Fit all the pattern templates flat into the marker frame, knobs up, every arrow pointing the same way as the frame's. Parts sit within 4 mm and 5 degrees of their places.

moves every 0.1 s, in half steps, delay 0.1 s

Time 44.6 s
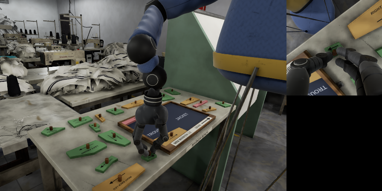C519 R510595385500600500401500483005t500486677i515514678m485513678e515472486

Rm500495500
Rt500502499i500498499m500500499
Rt500505499i500495499m500499499
R500496496
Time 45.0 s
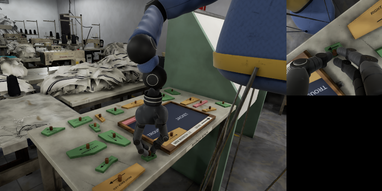C519 R510595385500600500401500483004t500485677i515515678m485508678e515472486

R500492496t500504499
R500486498
R500474498i500495498m500499500
R502462498e495468510
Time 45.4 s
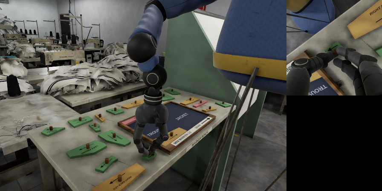C519 R510594385500600500401500483001t500487676i515514679m485508677e514471486

R500460498t500503499
R500466498
R500480496
hold
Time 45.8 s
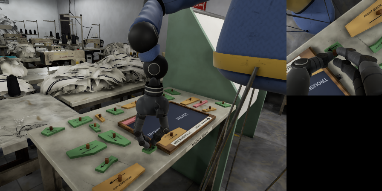C519 R511587385500600500401500483001t500487676i515514678m485507677e513465486

hold
hold
R508486505
R519474517
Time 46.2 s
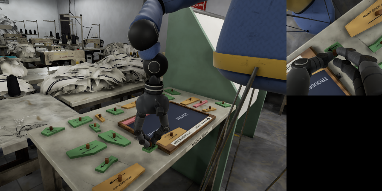C519 R511586385500600500401500483001t500487676i515514678m485507677e512464486

R537474541500498500500
R556480560e561478568
R567488573e579482578
R569494575500500500500e592486583
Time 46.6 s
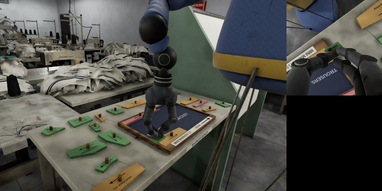C519 R520581396500600500402500482001t500487676i515514678m485507677e520460495

R569498575e603490581
R571500575e611490580
R571500573e619488576
R569498575e631486573
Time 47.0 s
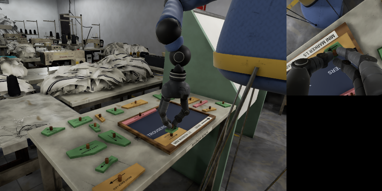C519 R535581413500600499402500482001t500487676i515514678m485507677e540458511

R569498575e643486570
R571498575e656482567
R569498573502498500500e657482555
R565498571e657478545
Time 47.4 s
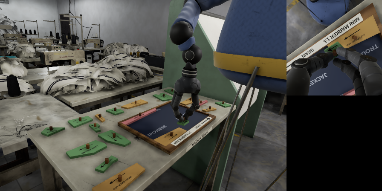C519 R550581429500600500402500482001t500487676i515514678m485507677e569455526

R564498567e650464536
R560498564e654460529
R558498564e663468519
R560498566e672472510
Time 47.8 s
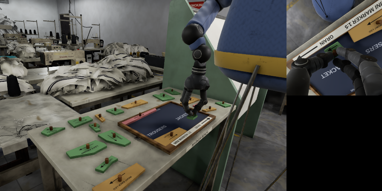C519 R564581444500600500402500481001t500487676i515514678m485507677e601448533

R562496566e671472498
R564496567500498498500e673474488
R564498567e672478476
R563502569e667480465
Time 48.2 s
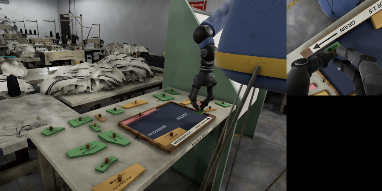C519 R578581460500600499402500480001t500487676i515514678m485507677e635443533

R562508566502500500500e653486459
R545524547e609506465
R524536526e560520478
R507532511e525520490
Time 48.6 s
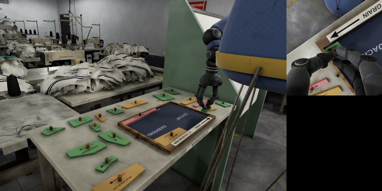C519 R589585472500600500402500480001t500487676i515514678m485507677e664441526

R502520502e516512495
R500508496e512508495
hold
hold
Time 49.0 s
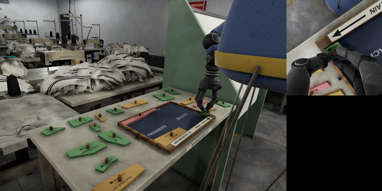C519 R590589473500600500402500480001t500487676i515514678m485507677e666444525

hold
hold
hold
hold
R498496498
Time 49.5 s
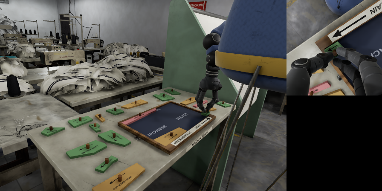C519 R590589473500600500402500480001t500487676i515514678m485507677e666444524

hold
hold
hold
R498500496
R498502496e512508495
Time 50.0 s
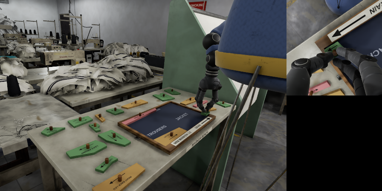C519 R590589473500600500402500480001t500487676i515514678m485507677e666444525

R500504498500502500500e519512491
R502506498e519508493
R500508498e510508495
R500508496
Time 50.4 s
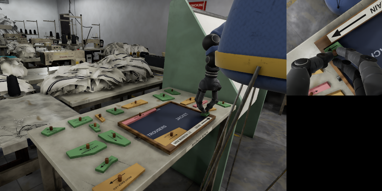C519 R590590473500600500402500481001t500487676i515514678m485507677e667446524

R504508496
R506506496
R506504496e523508490
R504502496e523510490
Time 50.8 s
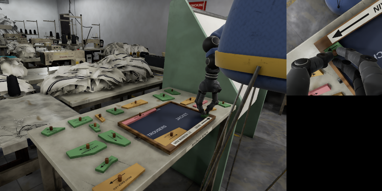C519 R590593473500600500402500481001t500487676i515514678m485507677e667448524

hold
hold
Rt500502500i500496499
Rt500501500i500499500
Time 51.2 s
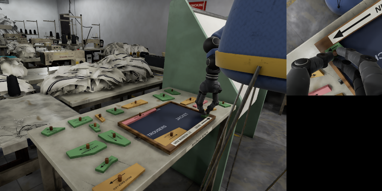C519 R591593473500600500402500481001t500487676i515514678m485507677e669449523

Rt500499500i500501500m500501500
Rt500498500i500502500m500503500
Rt500496500i500503500m500504500
Ri500504500m500504500
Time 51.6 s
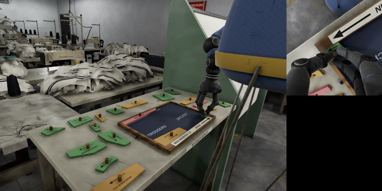C519 R591593473500600500402500481003t500486677i515515679m485508677e669449523

Rt500497500i500502500m500506501
Ri500500499
Rm500504501
hold
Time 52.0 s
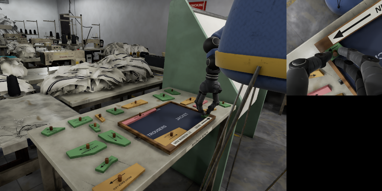C519 R591593473500600500402500481011t500482677i515518678m485514678e669449523

Rt500496500i500503500m500505500
R500486498m500505500
R500472500
R497454514500502500500
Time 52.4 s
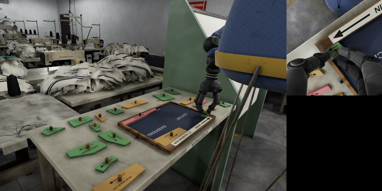C519 R591592473500600500402500481018t500479677i515520678m485519678e670449523

R496446536500506500500
R496460564500512500500
R492482586500516500500
R491494598500518500500
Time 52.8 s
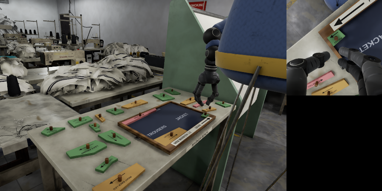C519 R590583483500600500401500487019t500478677i515520678m485520678e677444520

R489496601502518500500
R491496600502518498500
R491496598500516498500
R491498598500516500500
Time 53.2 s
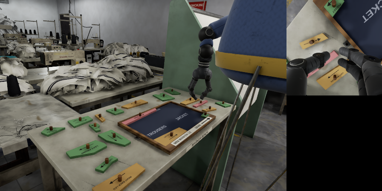C519 R588583505500600499400500500019t500478677i515520678m485520678e680442519

R491500598502518500500e496494504
R491508594502518500500e483496509
R490518586502516500500e477498512
R494518562502512500500
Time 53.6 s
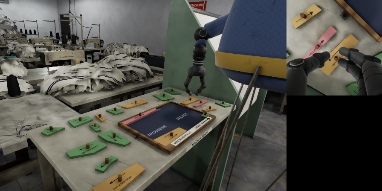C519 R586585527500600499401500513019t500478677i515520678m485520678e678440520

R498514534
R499506512502502500500
hold
R500496496
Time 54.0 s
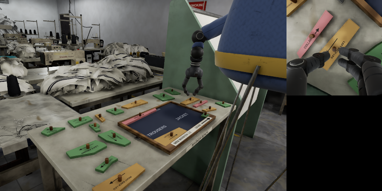C519 R586588534500600499402500517019t500478677i515520678m485520678e675441521

hold
hold
hold
R500506498
R500516496t500503500i500497500m500497500
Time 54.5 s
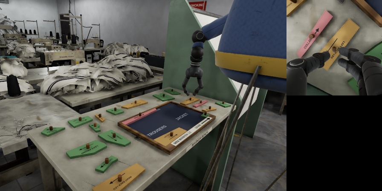C519 R585588534500600500401500517019t500478677i515520678m485520678e675441521

R500524496t500504499i500498500m500498500
R500524498t500503500i500497500m500497500
R500520498t500503499
R500514498t500504499i500497499m500497499
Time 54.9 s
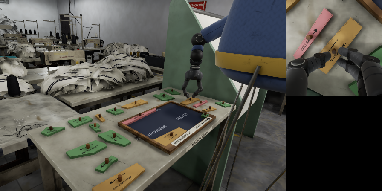C519 R586593534500600500401500517014t500481677i515518678m485518678e673443522

Rt500499500i500499500m500499500
Rt500499500
Rt500503501i500497501m500497501
Ri500496500m500495500
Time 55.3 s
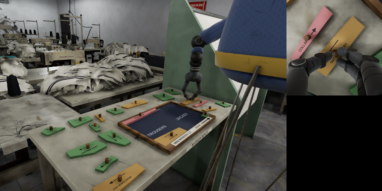C519 R586595534500600500401500517011t500482676i515516678m485516678e672443522

Rt500504500i500495500m500495500
Rt500503500i500494500m500494500
Rt500500499i500499500m500495500
Rt500502499i500498499m500499499
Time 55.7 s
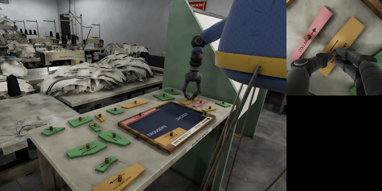C519 R586595534500600500401500517004t500486677i515513679m485511678e672443522

Rt500505498i500496498m500499499
hold
hold
R500490496
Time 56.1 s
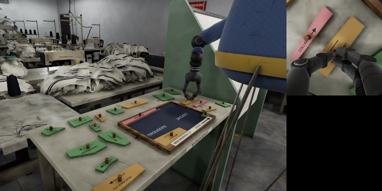C519 R586595534500600500401500517002t500487677i515513679m485509677e672444522

R500484496
R500470498
R500460498
R500458496
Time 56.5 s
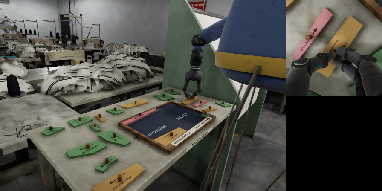C519 R586592534500600500401500517002t500487676i515514679m485509677e673443522

R500464498
R500478498
hold
hold
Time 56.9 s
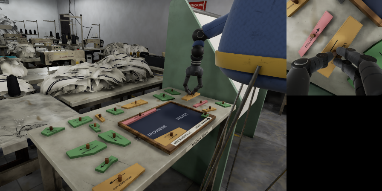C519 R586586534500600500401500517002t500487676i515514679m485509677e676441520

hold
R500496496
hold
R502494496
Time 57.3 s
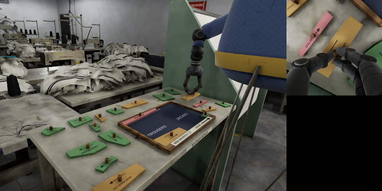C519 R586586534500600500401500517002t500487676i515514679m485509677e676441521

hold
hold
hold
R495486486
R486474469
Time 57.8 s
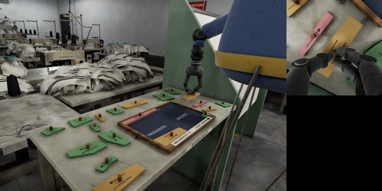C519 R586586534500600500401500517002t500487676i515514679m485509677e676441520

R472472444
R457478421500502500500e473498514
R450486406
R449492404500502500500
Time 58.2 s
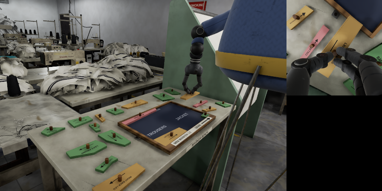C519 R580581523500600500402500518002t500487676i515514679m485509677e674440522

R451498402t500503499i500494498
R451498402
R451498402498502502500e438512522
R451496402
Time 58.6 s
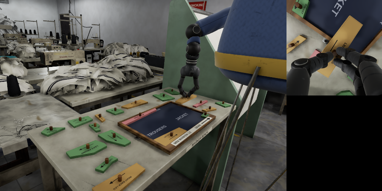C519 R569581503500600500402500519002t500487677i515513679m485509677e661444527

R451496402
R451496402498502500500
R449498402e407526516
R449498402e401522515
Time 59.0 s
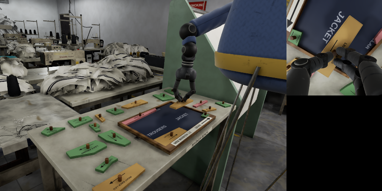C519 R558581482499600500402499520002t500487677i515513679m485509677e643448531

R451496402498502502500e395522507
R451496402
R451496404
R451496404
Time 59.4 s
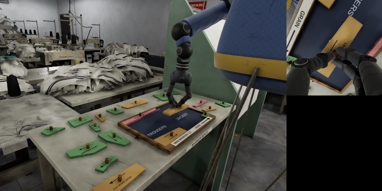C519 R547581462498600499402499522002t500487677i515513679m485509677e618454533

R451498402500502500500e373528483
R451498402e371526477
R451500404500502502500e380530470
R456508413e396534467
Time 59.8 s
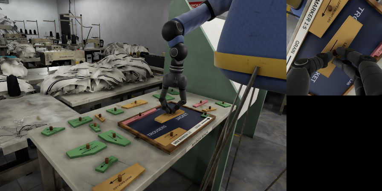C519 R536580442498600499403499523002t500487677i515513679m485509677e589460530

R468524436
R483536463
R495534486
R500522496
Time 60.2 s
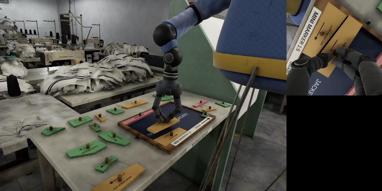C519 R529586428498600499403498523002t500487677i515513679m485509677e571468523

hold
R500500496
R498498496
hold
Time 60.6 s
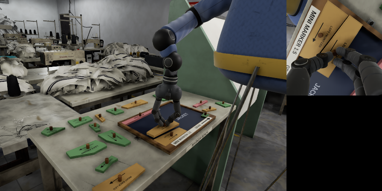C519 R529589428498600499403498523002t500487677i515513679m485509677e571471523

hold
hold
hold
R500498498
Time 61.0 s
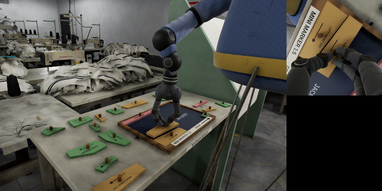C519 R529589427498600499403498523002t500487677i515513679m485509677e571471523

R500498498
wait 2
R500502498500502500500
R502508498
R502510498
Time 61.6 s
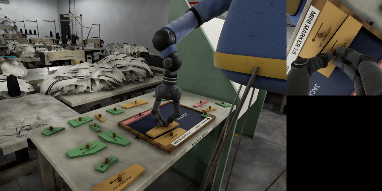C519 R529589428498600499403498524002t500487677i515513679m485509677e572471523

R500510496
R500510494
R501508492
R501504492
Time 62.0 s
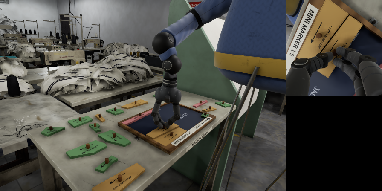C519 R529592428498600499403498524002t500487677i515513679m485509677e572473522

R501502492
hold
hold
hold
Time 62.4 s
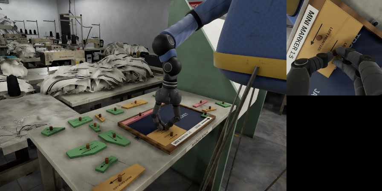C519 R529593427498600499403498524002t500487677i515513679m485509677e572474522

Rt500501500i500497499
Rt500501500i500499500
Rt500498500i500502500m500502500
Rt500497500i500503500m500503500
Rt500496500i500504500m500505500
hold
Ri500501500m500504501
Ri500500499m500503500
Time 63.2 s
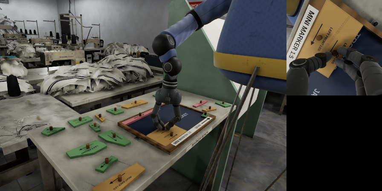C519 R529593427498600499403498524010t500483677i515517679m485513677e572474522

R500492496t500496499i500503499m500507500
R500478496m500506500
R508462507t500496500e509466513
R519448521502502500500
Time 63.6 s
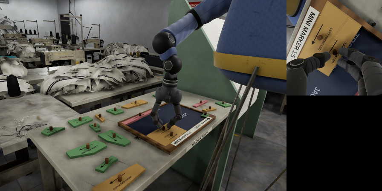C519 R529591427497600498403498524018t500479676i515520678m485519678e571473522

R533452540502504500500
R550470562500506500500
R561488576500506498500
R564496583500508498500e644468530
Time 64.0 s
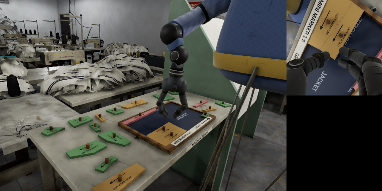C519 R537583438497600499404498527020t500478677i515521678m485520678e584465528

R562498583500508498500e645466522
R561498580500508500500e650466512
R561498580502506500500e646468504
R563498581502506500500e645468496
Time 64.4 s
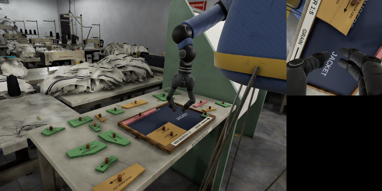C519 R551583456498600499405498533020t500478677i515521678m485520678e614458533

R563498581500508498500e639468490
R563498581500508498500e633468483
R561496580502506500500e628468477
R562498583502506500500e622468472
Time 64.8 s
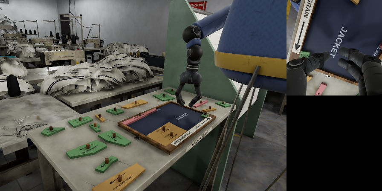C519 R565583474499600499407499537020t500478677i515521678m485520678e642451531

R560498582500508498500
R563498581500508498500
R563496581502506498500
R563496581502506500500
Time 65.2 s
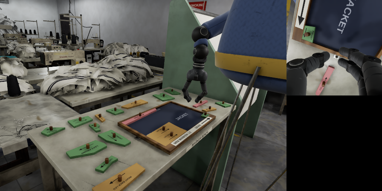C519 R578583492499600499409500542020t500478677i515521678m485520678e666445525

R561498578500508500500
R563498581502508498500
R561504580502508498500
R559514578
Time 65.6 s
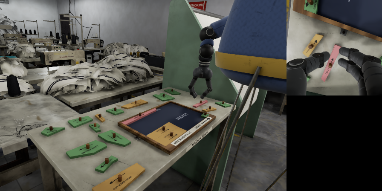C519 R592583510500600500412500547020t500478677i515521678m485520678e683441517

R548520561502506500500
R529518538
R515510517
R504502504
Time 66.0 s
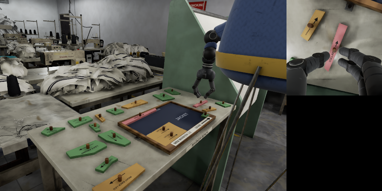C519 R601588522500600500413500550020t500478677i515521678m485520678e690440513

hold
hold
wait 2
R500506498
R500516498t500504500i500496500m500496500
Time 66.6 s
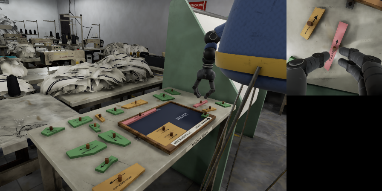C519 R601588523500600500413500550020t500478677i515521678m485520678e690440513

R500524496t500503499i500498499m500499499
R500526496t500503500i500497500m500498500e481504511
R500520496t500502500m500499500
R498512498500500500500t500503499i500498500m500498500
